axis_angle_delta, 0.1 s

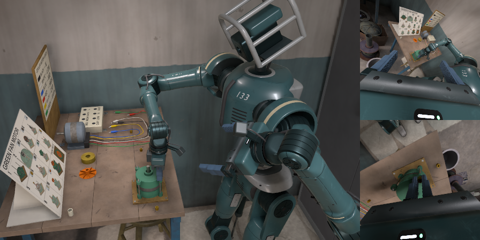R 376 -63 108, 0 0 -100, 37 93 0, 11. L 346 343 505, 39 -81 -43, -72 -56 40, 110. Base. Camera 653 940 973, -29 -81 -51, -94 34 0

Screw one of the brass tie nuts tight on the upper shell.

right position: 0.0 0.0 0.0; rotation: 0.00 0.00 -1.00 8.5; gripper: 0.7
left position: 0.0 0.0 0.0
base: 0.0 0.0 0.0
